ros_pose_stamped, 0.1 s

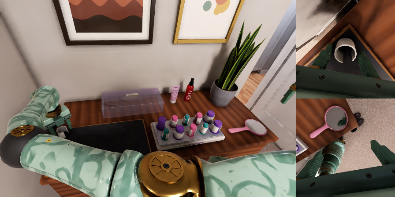R 495 -355 250, 0 0 -100, 0 -100 0, 110. L 344 695 44, 0 0 -100, 80 -59 0, 59. Base. Camera -56 275 638, 77 4 -64, 10 -99 6
right_pose: {position: {x: 0.4949, y: -0.3552, z: 0.2501}, orientation: {x: -1.000, y: 0.000, z: 0.000, w: 0.000}}
right_gripper: {position: 0.1100}
left_pose: {position: {x: 0.3437, y: 0.6951, z: 0.0439}, orientation: {x: -0.893, y: -0.450, z: 0.000, w: 0.001}}
left_gripper: {position: 0.0593}
base: {forward: 0.0000, left: 0.0000, turn_left: 0.000}

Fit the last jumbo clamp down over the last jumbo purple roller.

right_pose: {position: {x: 0.4950, y: -0.3553, z: 0.2500}, orientation: {x: -1.000, y: 0.000, z: 0.000, w: 0.000}}
left_pose: {position: {x: 0.3444, y: 0.6953, z: 0.0443}, orientation: {x: -0.893, y: -0.450, z: 0.001, w: 0.001}}
left_gripper: {position: 0.0042}
base: {forward: 0.0002, left: 0.0001, turn_left: 0.000}
